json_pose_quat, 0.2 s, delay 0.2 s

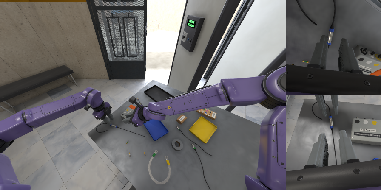R 421 88 130, 23 70 -67, 95 -31 0, 24. L 455 209 52, -9 -24 -97, 95 -31 -1, 24. Base. Head 0 44. Camera 132 0 592, 72 0 -69, 0 -100 0
{"right": {"position": [0.421, 0.088, 0.130], "rotation": [0.237, -0.740, -0.535, -0.330], "gripper": 0.024}, "left": {"position": [0.455, 0.209, 0.052], "rotation": [0.074, 0.804, 0.581, -0.107], "gripper": 0.024}, "base": [0.000, 0.000, 0.000], "head": [0.001, 0.768]}

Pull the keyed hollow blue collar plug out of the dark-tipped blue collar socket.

{"right": {"position": [0.421, 0.089, 0.130]}, "left": {"position": [0.451, 0.215, 0.014], "rotation": [0.074, 0.805, 0.579, -0.107]}}
